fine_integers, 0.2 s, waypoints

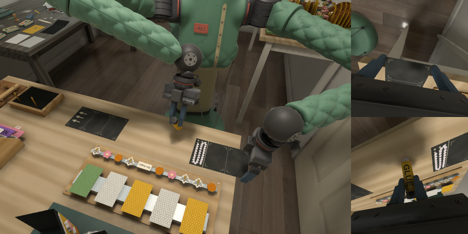R 641 -146 72, 47 -14 -87, 41 91 8, 21. L 755 84 8, -4 -14 -99, 96 -29 0, 107. Camera 1097 -152 585, -68 0 -73, -2 100 3
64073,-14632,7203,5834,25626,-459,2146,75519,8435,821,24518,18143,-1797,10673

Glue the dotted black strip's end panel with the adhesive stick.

63446,-17057,7042,6765,27035,-14,49,75522,8410,834,24514,18139,-1801,9690
